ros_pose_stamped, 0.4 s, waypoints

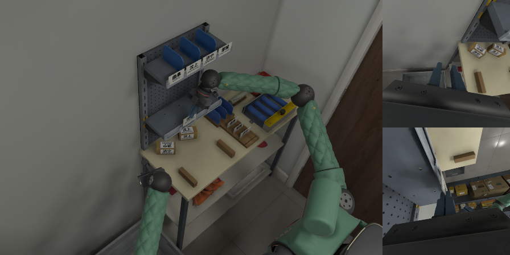R 814 24 326, 1 50 -87, -100 0 -1, 1. L 731 368 248, 68 -18 -71, -26 -97 0, 22. Base. Camera 9 919 1656, 43 -48 -76, -68 -73 8
right_pose: {position: {x: 0.8136, y: 0.0240, z: 0.3264}, orientation: {x: -0.683, y: 0.683, z: 0.178, w: 0.189}}
right_gripper: {position: 0.0005}
left_pose: {position: {x: 0.7314, y: 0.3682, z: 0.2481}, orientation: {x: 0.916, y: -0.119, z: 0.380, w: 0.051}}
left_gripper: {position: 0.0224}
base: {forward: 0.0000, left: 0.0000, turn_left: 0.000}

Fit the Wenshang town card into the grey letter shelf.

right_pose: {position: {x: 0.8255, y: 0.0262, z: 0.3229}, orientation: {x: -0.683, y: 0.683, z: 0.179, w: 0.189}}
right_gripper: {position: 0.0000}
left_pose: {position: {x: 0.7317, y: 0.3685, z: 0.2479}, orientation: {x: 0.916, y: -0.119, z: 0.380, w: 0.051}}
